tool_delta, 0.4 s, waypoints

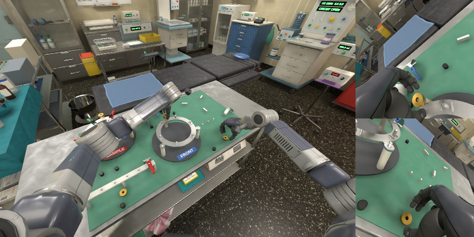R 266 560 468, 0 100 0, -49 0 87, 40, tips 15 19 125, 24 74 125, 6 74 125, -10 40 66, -22 39 60. L -71 496 561, 0 100 0, 49 0 -87, 40, tips 15 -19 125, 23 -74 125, 6 -74 126, -10 -40 66, -22 -39 60. Base. Camera 605, 0 68 73, 100 0 0

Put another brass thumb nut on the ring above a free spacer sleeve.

R501501518500500499487t500507499i500496500m500496500r500500500l500500499 L501501501500500462490t500494500i500504500m500506500r500500500l500500499 B500500500
